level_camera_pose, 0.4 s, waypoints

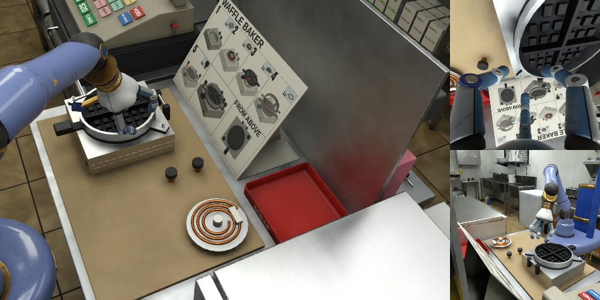R -144 783 795, 27 92 30, 11 -34 94, 61, tips 0 -39 147, 33 20 147, -33 19 146. Base. Camera 938, 6 74 67, 100 -8 0
R464696449527592530511466594061t500500500i500500500m500500500 B500500500

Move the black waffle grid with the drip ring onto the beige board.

R448698462500600500531500595061t500501500i499499500m501499500
